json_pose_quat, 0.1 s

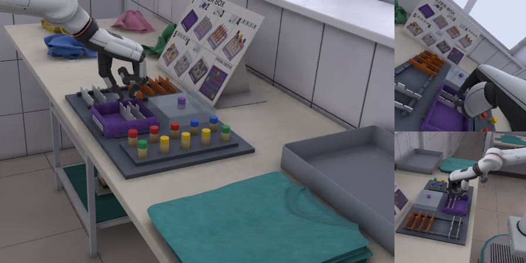R 585 87 954, 11 0 -99, 99 -9 11, 1, tips 21 50 176, 22 83 178, 9 62 105, -14 57 93, -30 56 84. Base. Camera 138 -1096 1460, 44 79 -43, 88 -47 5
{"arm": {"position": [0.585, 0.087, 0.954], "rotation": [0.039, 0.738, 0.672, 0.042], "gripper": 0.001, "thumb": [0.021, 0.050, 0.176], "index": [0.022, 0.083, 0.178], "middle": [0.009, 0.062, 0.105], "ring": [-0.014, 0.057, 0.093], "little": [-0.030, 0.056, 0.084]}, "base": [0.000, 0.000, 0.000]}

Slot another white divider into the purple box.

{"arm": {"position": [0.580, 0.129, 0.967], "rotation": [0.036, 0.736, 0.675, 0.039], "gripper": 0.002, "index": [0.022, 0.084, 0.178], "ring": [-0.014, 0.057, 0.094]}}
